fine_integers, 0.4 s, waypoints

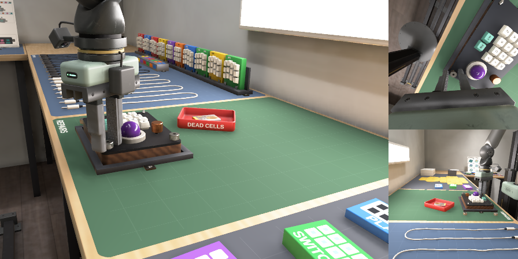R 170 -341 44, -1 0 -100, 60 -80 0, 24. Base. Camera -315 -247 235, 84 -42 -34, -43 -90 3
17033,-34082,4415,29815,9840,-93,2435,0,0,0

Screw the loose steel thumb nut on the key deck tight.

17045,-34105,4419,21955,22461,31,2435,-11,-1,0
